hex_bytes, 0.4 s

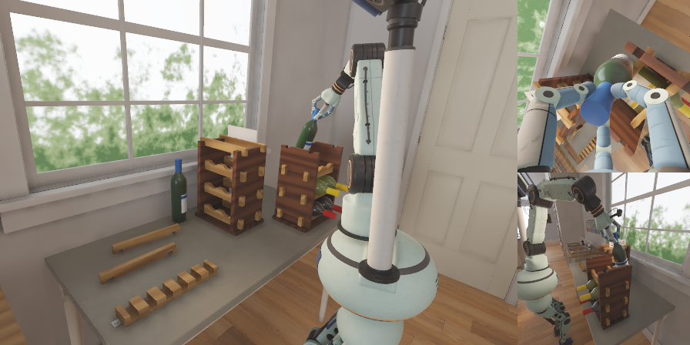R 291 143 1428, -44 81 38, 62 58 -53, 24, tips 0 -20 144, 15 11 144, -19 11 145. Base. Camera 663, 2 30 95, 100 -7 0

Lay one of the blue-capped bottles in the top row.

7ECB1C7258397FE804EFC8008008008067FB80E8108087FB800800800
